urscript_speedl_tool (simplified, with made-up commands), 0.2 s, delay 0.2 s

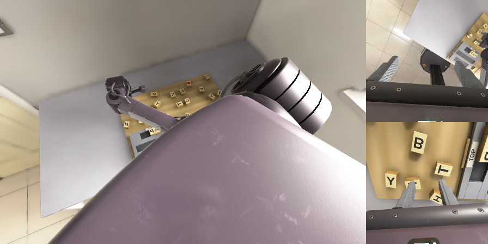R -250 688 392, 1 100 -1, 50 -1 -86, 45. L -499 218 103, 0 100 0, 64 0 77, 110. Base. Head -50 64. Camera 759, 0 90 44, 100 0 0

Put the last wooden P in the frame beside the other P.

right: speedl(in_tool([-0.003, -0.011, 0.002, 0.00, -0.02, -0.03]), a=5)
right: rq_move(151)
left: speedl(in_tool([-0.005, 0.001, -0.003, 0.00, 0.00, 0.00]), a=5)
left: rq_move(0)
set_base([0.000, 0.000, 0.00])
set_head([0.00, 0.00])
